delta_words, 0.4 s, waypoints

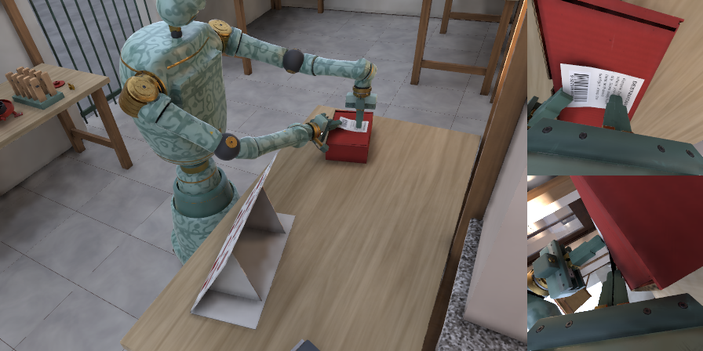R 203 882 1329, 80 20 57, -30 95 9, 0. L 283 885 1313, -6 98 -20, 96 1 -29, 0. Base. Camera 978, -7 64 76, 99 10 0

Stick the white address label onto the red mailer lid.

R left 14 up 7 near 9 tipaway 0 open 13 L down 5 tipaway 0 B500500500
